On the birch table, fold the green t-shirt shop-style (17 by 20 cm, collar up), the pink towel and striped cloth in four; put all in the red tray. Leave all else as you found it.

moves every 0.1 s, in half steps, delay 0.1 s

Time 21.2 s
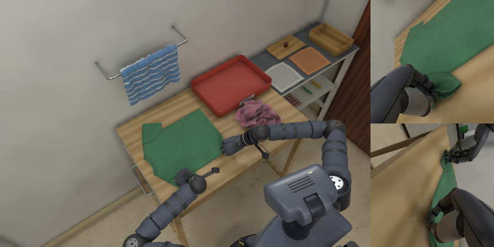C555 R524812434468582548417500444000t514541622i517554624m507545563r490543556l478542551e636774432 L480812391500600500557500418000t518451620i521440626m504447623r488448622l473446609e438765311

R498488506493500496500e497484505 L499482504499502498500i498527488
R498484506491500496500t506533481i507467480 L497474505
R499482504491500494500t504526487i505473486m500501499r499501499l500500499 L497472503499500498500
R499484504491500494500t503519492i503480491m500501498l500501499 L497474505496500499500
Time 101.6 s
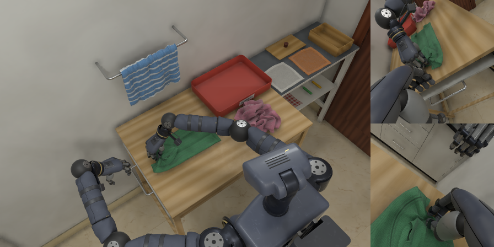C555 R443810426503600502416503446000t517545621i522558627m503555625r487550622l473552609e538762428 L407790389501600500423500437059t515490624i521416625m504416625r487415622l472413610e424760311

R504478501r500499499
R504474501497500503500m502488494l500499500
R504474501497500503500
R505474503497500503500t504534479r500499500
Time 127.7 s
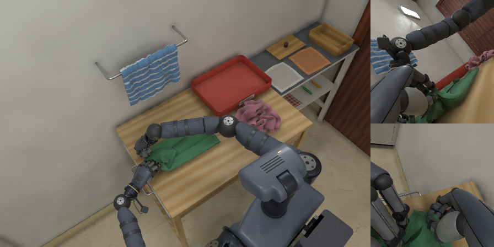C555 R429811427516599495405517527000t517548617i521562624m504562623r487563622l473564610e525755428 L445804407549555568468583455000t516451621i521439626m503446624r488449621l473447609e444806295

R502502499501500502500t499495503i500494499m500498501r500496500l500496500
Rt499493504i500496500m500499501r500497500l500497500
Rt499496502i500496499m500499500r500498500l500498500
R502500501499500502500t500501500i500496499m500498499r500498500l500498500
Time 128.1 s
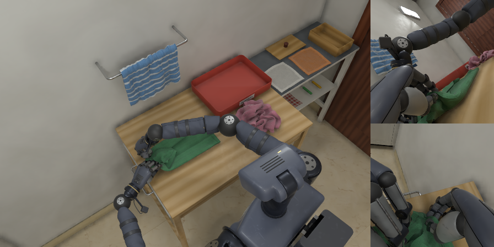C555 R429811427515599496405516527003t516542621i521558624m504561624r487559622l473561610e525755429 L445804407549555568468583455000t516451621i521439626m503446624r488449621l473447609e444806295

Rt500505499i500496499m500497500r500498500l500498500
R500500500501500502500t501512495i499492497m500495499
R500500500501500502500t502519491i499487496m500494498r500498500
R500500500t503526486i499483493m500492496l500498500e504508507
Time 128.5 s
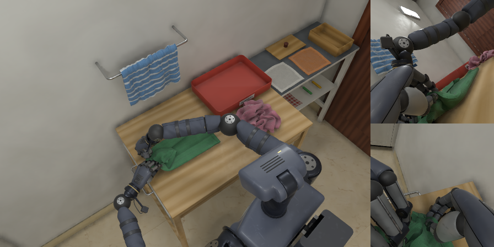C555 R429811427513599496405514527000t516544621i521558624m504558624r487557622l472559610e526755430 L445804407549555568468583455000t516451621i521439626m503446624r488449621l473447609e444806295

R500502500499500504500t504527484i499481492m500491496e504512507
Rt504530482i499480491m501490496r500498500e508514508
R502502501501500502500t505530482i499479491l500499500
R502500501501500502500i501478491m501490496r500498500l500498500
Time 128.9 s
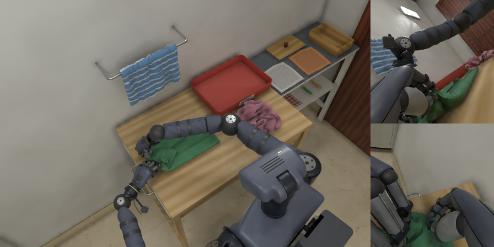C555 R429811427511599497404512527000t516545621i522558625m504558624r487555622l472557610e527756432 L445804407549555568468583455000t516451621i521439626m503446624r488449621l473447609e444806295

R501502498501500502500t505531481i498477490m500489495r500498500
R501500498m500488495l500498500
hold
Rt506531481i499477489r500499500
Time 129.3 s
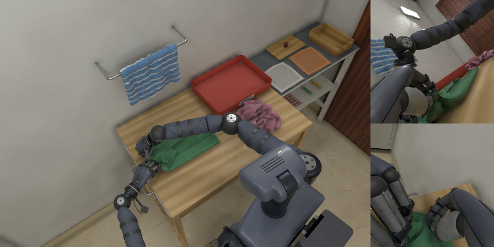C555 R430811427510599497404511527000t516546621i522558625m503557625r487553622l472555610e528756432 L445804407549555568468583455000t516451621i521439626m503446624r488449621l473447609e444806295

Rl500499500
Ri498476489m501489495r500499500
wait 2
R499496502m502488495r500499500 L500498500
R498490506499498502500 L502496499
R498484506501496502500l500499500 L504494499498502501500
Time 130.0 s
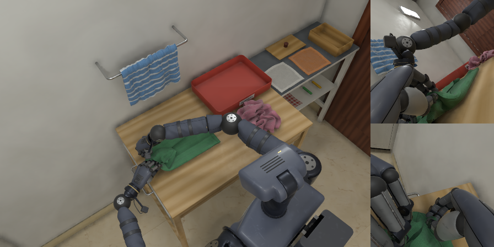C555 R429810428510599497404510526000t516546621i521558625m504556625r487552622l472554610e528756432 L445803406549556567468583454000t516451621i521439626m503446624r488449621l473447609e444806295

R500482506501494502500t505532480 L504492499
R500480506501494502500 L504490499498502501500
R502480509499492504500 L506490502497502503500
R504476509499492504500i498475489m500488494 L508488502495502503500
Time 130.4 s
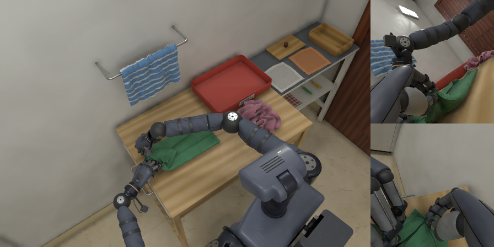C555 R429807429508600498403508522000t516546621i521558625m504557625r487551622l472553610e529755434 L446802406549558566466582453000t516451621i521439626m503446624r488449621l473447609e443805295

R505474512501490504500 L510486503495502505500
R507470512501488504500r500499500 L512482501495504505500
R512468511500486506500m502488494l500499500 L514478504492504506500
R517464515500486508500t505533480i498475488m502488494 L518472509490506508500
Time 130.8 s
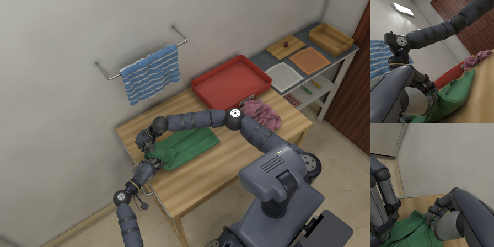C555 R431801431504600499401504514000t516546621i522558626m503556625r487551622l472553610e532753437 L448799407548562562462578450000t516451621i521439626m503446624r488449621l473447609e441802295

R522460518502484509500 L521466514489506510500
R525456521501480511500 L526462517487508511500
R529458522499478510500 L530460518484508512500
R533462525499478512500e547492535 L534460521484508512500
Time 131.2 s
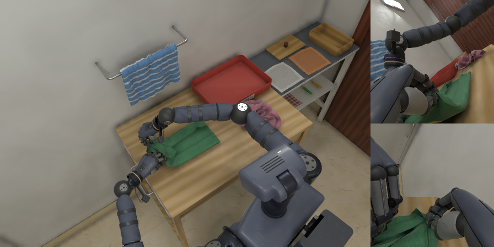C555 R436792436497600500400497500000t515547621i521558626m504556625r487550622l472552610e540752444 L454791410546572553453570446000t516451621i521439626m503446624r488449621l473447609e437795300

R535466526499480512500e547496533 L533464523484510514500
R532470527499480510500 L533470523484510514500e481454541
R531476525497480510500 L531474523486508515500
R531482523497482510500 L531478523486508513500
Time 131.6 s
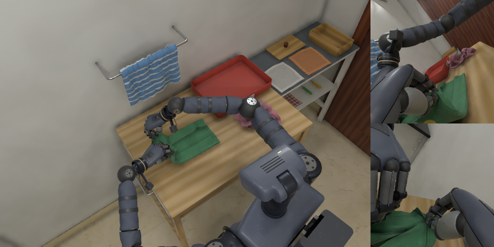C555 R442785441489599498402489485000t516547621i521558626m504556625r487550622l472552610e549752450 L460785414541582541443558442000t516451621i521439626m503446624r488449621l473447609e433785309

R532484521497482510500 L531480523486508513500
R530486520498484508500 L529484522489506512500
R528488520496486507500 L528486520491506512500
R525490517496486507500 L525490517491506512500
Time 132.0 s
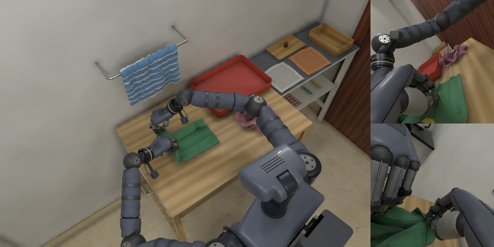C555 R448782445483598495405482474000t516547621i521559626m504556626r487550622l472552610e556755454 L467782418535588532435547440000t516451621i521439626m503446624r488449621l473447609e432779318

R523492514498488506500 L523490516491504510500
R521494514498490506500 L521492516492504508500
R518494511498492506500 L519494513494504509500
R516498510497492503500 L517496513494504509500
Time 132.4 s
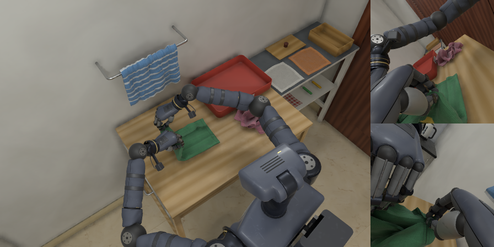C555 R453781448479597493408477467000t516547621i521559626m504556626r487550622l472552610e561758456 L471780421530592525430539440000t516451621i521439626m503446624r488449621l473447609e433774324

R514498510497492503500 L515496512494504507500
R509498506
hold
hold
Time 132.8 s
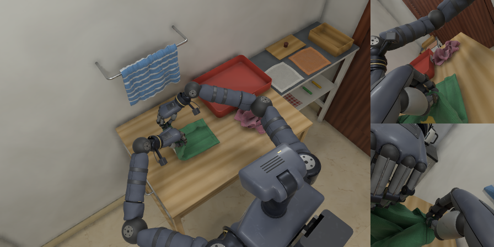C555 R455780449477597490410475464000t516547621i521559626m504556626r487550622l472552610e562759456 L473780423527594522428535440000t516451621i521439626m503446624r488449621l473447609e434773328

L501500498500500500500
hold
hold
R502500501
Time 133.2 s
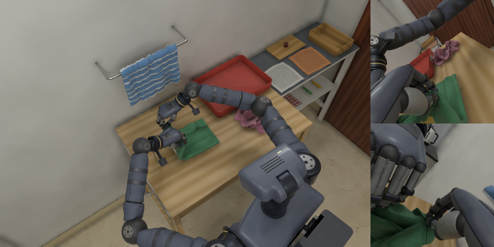C555 R455781449477597491410476464000t516547621i521559626m504556626r487550622l472552610e562759456 L473780423527594522428535440000t516451621i521439626m503446624r488449621l473447609e434773327

hold
hold
R500500500
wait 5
R507500504499498502500 L505498503498502501500
R514500508499494504500 L511498507497502505500
R519502513499494504500 L513500512494502507500
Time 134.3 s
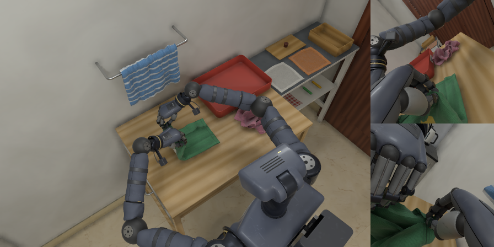C555 R456781450476597490411474462000t516547621i521559626m504556626r487550622l472552610e564760457 L474780423526594521427533440000t516451621i521439626m503446624r488449621l473447609e434772329

R521504514499494504500 L515502512494502509500e505478522
R523504514497492505500m501487493 L517502513494504509500e505478520
R527506515497492505500 L521502514494504509500
R530510518497490505500 L526504519491504510500
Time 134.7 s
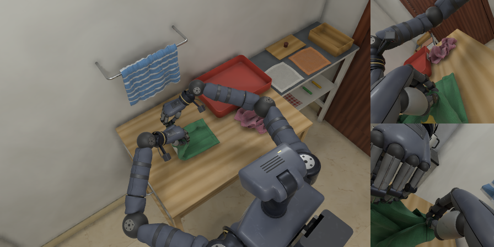C555 R460781452474596487414471459000t516547621i521559626m504556626r487550622l472552610e568763458 L477780426521596516424527441000t516451621i521439626m503446624r488449621l473447609e435768334

R534510521496490507500e531514506 L529506522491504512500
R537514524496488507500 L531508523490504514500
R537514524496488507500 L533512523490504516500
R538518522494488507500 L537514524490506516500
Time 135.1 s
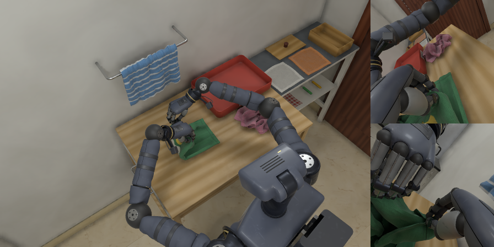C555 R468784457470594482419465452000t516547621i521559626m504556626r487550622l472552610e574767459 L483783430511599508420513442000t516451621i521439626m503446624r488449621l473447609e440763343

R537520524494490507500 L537516526490506516500
R535524524496490507500 L537518526490504516500
R534526521496490507500 L537522524490504514500i498529487
R530526518497492505500 L536524522490504514500
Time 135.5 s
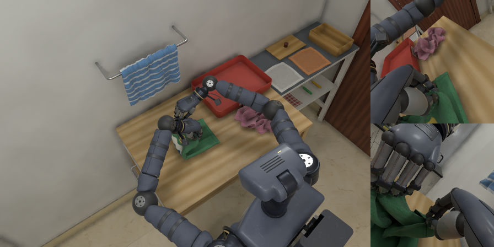C555 R475788462467591477425460448000t516547621i521559626m504556626r487550622l472552610e579772459 L490786435501600500417501444000t516451621i521439626m503446624r488449621l473447609e446759352

R526526517497492505500 L532528521491504512500
R523526516497494503500 L528530518493504511500r500501500
R519526513497494503500 L525528517495504511500l500501500
R516522510497496503500 L521526514496502509500
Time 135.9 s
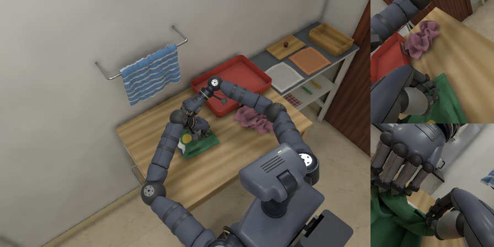C555 R480794465465590473429456446000t516547621i521559626m504556626r487550622l472552610e581776458 L496792439492600494416490447000t517451621i523439627m503446624r487449621l473447609e453759360

R514518510498496501500 L520522511496502507500
R511516507498496501500 L518520511497502505500
R507514504 L514516510497502505500e517492515
R505510503e506498502 L509510504
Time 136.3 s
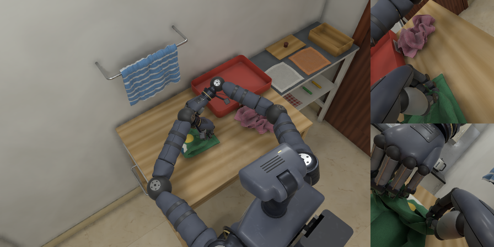C555 R483798467464588470431453445000t516547621i521559626m504556626r487550622l472552610e582778458 L500797441487599491416484448000t517451621i523439627m503446624r488450621l473448609e457758364

L504502501
hold
hold
hold
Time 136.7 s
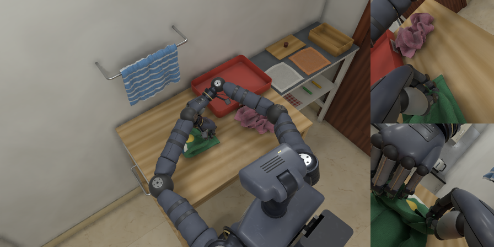C555 R484799467464588470431453445000t516547621i521559626m504556626r487550622l472552610e582778458 L501798442486599491416483449000t517451621i523439627m503446624r488450621l473448609e458758364

hold
R502506501497500503500 L502508501497500505500
R506514502496500507500 L504516501493500511500e515488514
R508520502496500507500e506510500 L507520504493500513500e519480515
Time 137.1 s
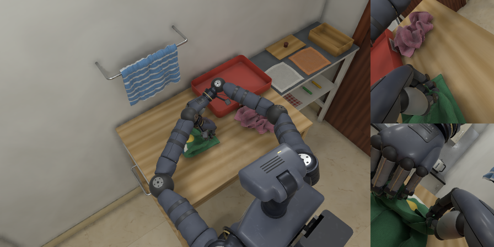C555 R484801467461587469433450445000t516547621i521559626m504556626r487550622l472552610e583779458 L501800442481597488417478449000t517451621i523439627m503446624r488450621l473448609e459757365

R507518504497500505500e505516497 L507518504493500511500e517482513
R506516502497500503500 L506516502496500509500e517490515
R506514502498500501500 L504514501496500509500
R506512502 L505512503496500507500
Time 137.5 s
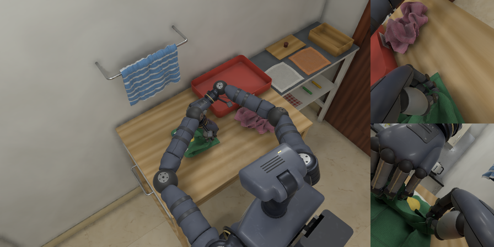C555 R485803468459585467434448446000t516547621i521559626m504556626r487550622l472552610e584782457 L502803442475596485418471450000t517451621i523439627m503446624r488450621l473448609e463754368

R505512503498500501500 L507512504497500505500
R505508503 L506510502497500505500
R505506503 L506508502
L504502501
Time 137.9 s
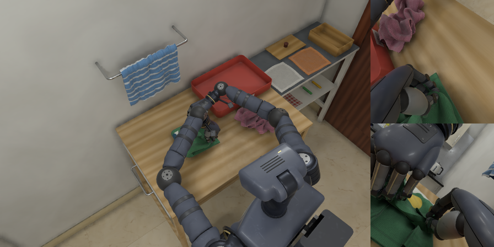C555 R487806468459585466434447447000t516547621i521559626m504556626r487550622l472552610e585783457 L503805443472594482420467451000t517451621i523439627m503446624r488450621l473448609e466754370

R503500503502500499500 L506500502t504470480
R503498503505500495500t503523487i499479491m501490495r500501500l500502500 L506498502t502478488i497523491m502506497r500498500l500498500
R503496503506502493500t501504498i500491497m500498498r500506500l500506500 L506498502501500496500t500498499i498511496m501499500r500493500l499494501
R504496501506502491500t499489503i501500499m500502500r500508500l500509500 L504498501503500495500t498513503i498502498m501495501r500491500l499492500
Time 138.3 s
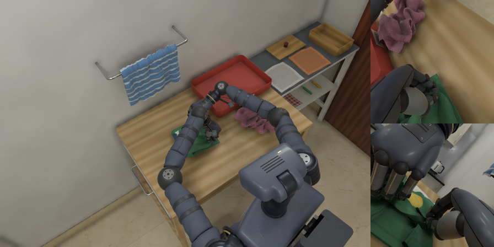C555 R487805469461587469432450446000t516546621i520559626m504557626r487552622l472554610e585782457 L504805443473595483419468451000t517452621i523439627m504446624r488447621l472446609e466755370

R504498501509502490500t499487503m500503499r500508500 L504500501503500495500t498515503m500494501l500493500
R501498502510502486500t499483503i500505499m500506500r500508500l500507500 L504498501503500495500t498519503i498497499m501491501r500493500l501493500
R501494502510502486500t500490501i500504500m500504500r500504500 L506498500503500495500t499511501i499496500m500495500r500496500
R501496502512502487500t500494500i500506500m500505500r500505500l500506500 L506498500503500495500i500495500m500495500r500495500l500494500
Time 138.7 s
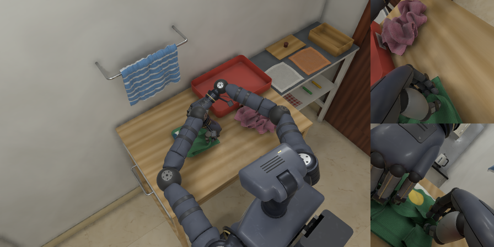C555 R488805470470592476427462444017t515530624i521562625m504562625r487562622l472564610e585778458 L506805444477596485418473450018t514471624i520438625m504437625r488438621l473436609e465756369

R503498503511502488500m500504500r500504500 L506498502504500493500t500502500i500496500m500497500r500495500l500495500
R505498503509502488500t500498500r500504500l501504500 L506498502504500493500
R505498503507502489500t500498500i500502500m500502500r500503500 L506500502503500495500t500502500i500497500m500498500l500497500
R505498503506502491500m500501500 L508500502503500495500
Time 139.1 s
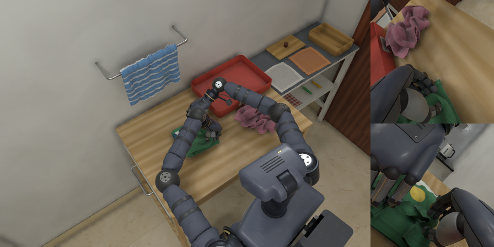C555 R489805471477596482424470443023t515528624i521565625m504566625r487566622l473568610e585775459 L507805444481597488417477449023t515472624i521434625m504434625r487433621l472432609e464757368

R507500506509502490500t500498500i500502500m500502500r500502500l500502500 L510498503503500495500m500498500r500499500
R509498506509502490500t500499500 L510498503503500495500m500499500
R509498504506502491500t500499500 L509498504503500495500t501501500i500499500m500499500r500498500l500499500
R509500504506502491500t500499500 L511500505504500493500
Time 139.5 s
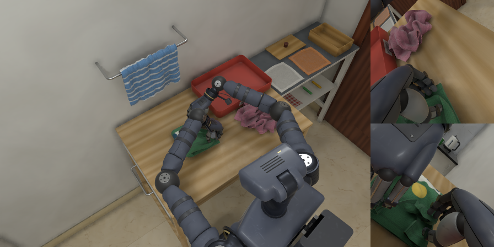C555 R492805472484598488421480443026t515526624i521567625m504568625r487568622l473570610e585773459 L509804445485598490416482449026t515473624i521433625m504432625r487432621l472430609e463758368

R509500506507502489500i500501500m500501500r500501500l500501500 L513500505504500493500t500502500i500498500m500499500l500499500
R511498507506502491500t500499500 L513500505506500493500l500499500e498500499
R511498507506502491500t500499500i500501500m500501500l500501500 L513498505505500495500m500499500r500499500l500499500e498490499
R513500507506502491500t500499500e505484503 L513498505503500495500
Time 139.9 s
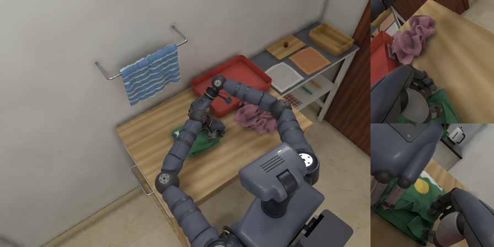C555 R494805474490599493419488443028t515525624i521568625m504569625r487569622l473571610e586771460 L512805446490599494415488448029t515475624i521431625m504431625r487431621l472429609e463758368

R513502507506500491500t500499500i500501500r500501500l500501500e503484503 L513500507504500493500m500499500l500499500
R514498510506502491500e506486502 L514498508504500493500
R514500508506502491500 L515502506504500493500
R516498510506502491500 L517498507504500493500
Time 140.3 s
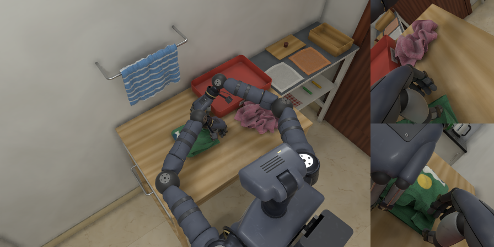C555 R497805476497600498418496444029t515525624i521569625m504569625r487570622l473572610e587768460 L516804448495600496415494448029t515475624i521431625m504431625r487430621l472428609e464760368

R514500510506502491500 L514498508504500493500e501502498
R509500506 L509500504e501498498
L504500501502500499500e498496499
hold
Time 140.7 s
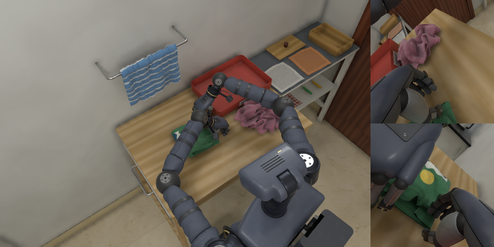C555 R499805477500600500417500444029t515525624i521569625m504569625r487570622l473572610e587767460 L518805449498600498415497448029t515475624i521431625m504431625r487430621l472428609e464760368

hold
hold
hold
R499502496
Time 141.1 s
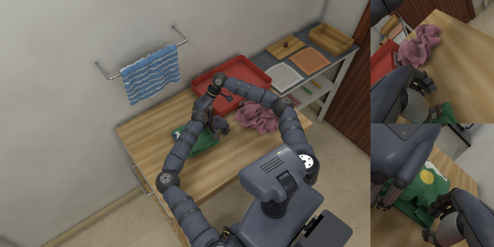C555 R499805477500600500417500444029t515525624i521569625m504569625r487570622l473572610e587768460 L517804449498600498415497448029t515475624i521431625m504431625r487430621l472428609e464760368

hold
L499500498
hold
L501500498
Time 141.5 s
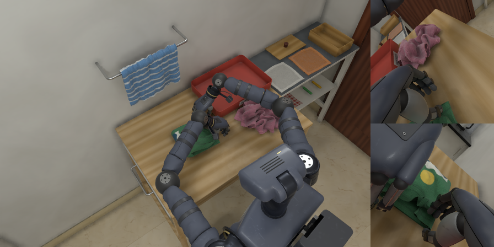C555 R499805477500600500417500444029t515525624i521569625m504569625r487570622l473572610e587768460 L517804449498600498415497448029t515475624i521431625m504431625r487430621l472428609e463760368

hold
R500498500 L501494498
R502494501 L498484491501498498500
R502490501 L497474487501496496500
R502488501 L496468484503496495500
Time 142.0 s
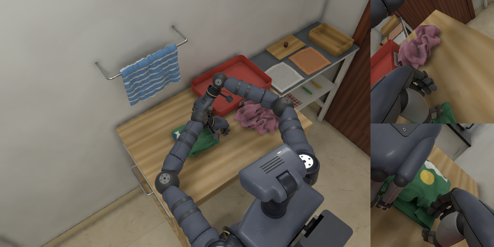C555 R499804477500600500417500444029t515525624i521569625m504569625r487570622l473572610e587767460 L517801447499600499415499447029t515475624i521431625m504431625r487430621l472428609e461759367

R501488502e501498498 L496466482503496495500e476476481
R501488502e498488501 L495464480503494497500
R500488500 L493464478503494497500
R501486502 L490466475503494495500
